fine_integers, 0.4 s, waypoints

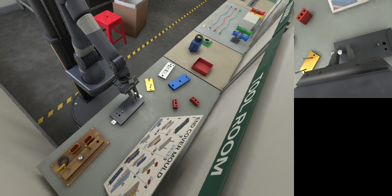R 454 7 52, 56 1 -83, 2 -100 0, 24. Base. Camera 711 -314 721, -26 46 -85, 78 62 9
45383,661,5172,-30018,-258,-9219,2421,0,0,0

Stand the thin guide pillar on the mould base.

44530,627,6327,-30008,-259,-9220,2421,0,-15,3
